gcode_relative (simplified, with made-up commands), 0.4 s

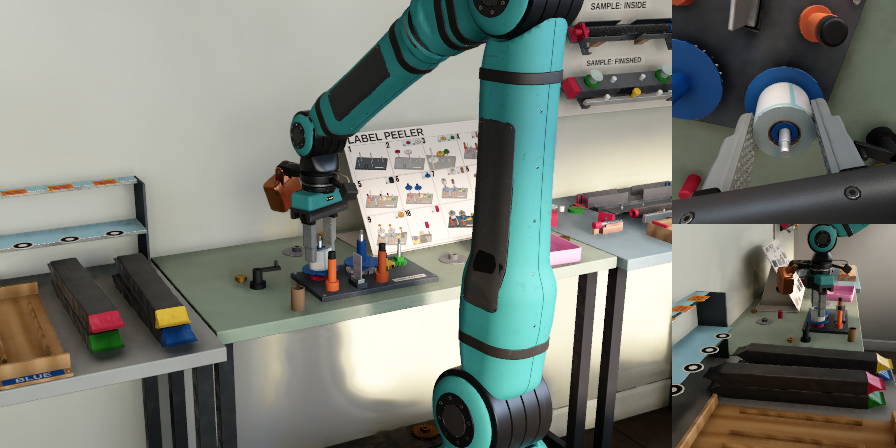R 481 192 59, 0 0 -100, -69 73 0, 43. Camera -1042 405 568, 95 -15 -28, -16 -99 -1

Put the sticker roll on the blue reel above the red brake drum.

G91 G1 X-0.8 Y-0.8 Z0.3 A0.0 B0.0 C0.0 S52.7
